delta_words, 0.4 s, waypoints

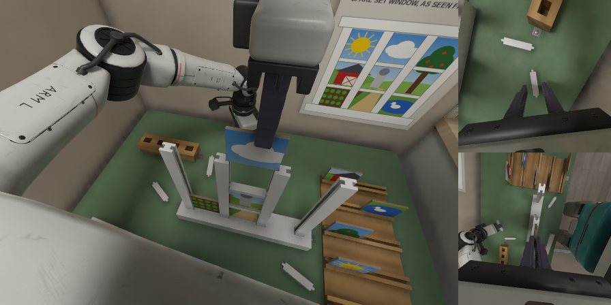R 50 207 185, 0 100 -1, -23 -1 -97, 5. L 40 549 445, 0 100 0, -29 0 96, 40. Base. Head 18 53. Camera 1339, 0 80 60, 100 0 0

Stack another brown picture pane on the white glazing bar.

R down 40 tipaway 0 close 5 L down 6 E499500
